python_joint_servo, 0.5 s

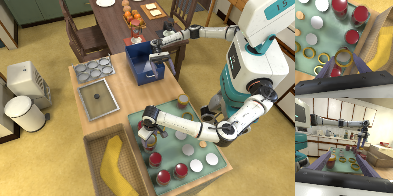R joints 68 29 -74 59 -22 80 -95, 503 -12 183, -32 95 -8, 95 32 0, 104. L joints 97 47 -94 61 -86 94 160, 568 403 130, 0 0 -100, 55 83 0, 73. Torso joints 387. Base. Camera 553 795 1068, 4 -57 -82, -100 -8 0
right.servo_j([1.191, 0.513, -1.297, 1.023, -0.389, 1.405, -1.665])
right.gripper.move(0.104)
left.servo_j([1.697, 0.827, -1.635, 1.070, -1.509, 1.638, 2.800])
left.gripper.move(0.073)
torso.move(0.387)
base.move(0.000, 0.000, 0.000)

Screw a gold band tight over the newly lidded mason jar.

right.servo_j([1.191, 0.513, -1.297, 1.024, -0.389, 1.405, -1.664])
left.servo_j([1.665, 0.836, -1.639, 1.093, -1.518, 1.603, 2.734])
left.gripper.move(0.067)
